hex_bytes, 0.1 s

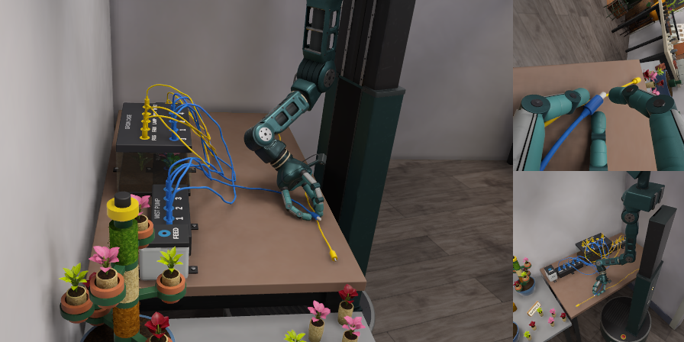R 210 728 1229, 49 48 -72, -58 -44 -69, 27, tips 0 -21 152, 20 11 152, -18 10 152. Base. Camera 1529, 4 45 89, 100 -8 0

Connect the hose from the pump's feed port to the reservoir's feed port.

800800800800800800CF4800800800800800800800800800800800800
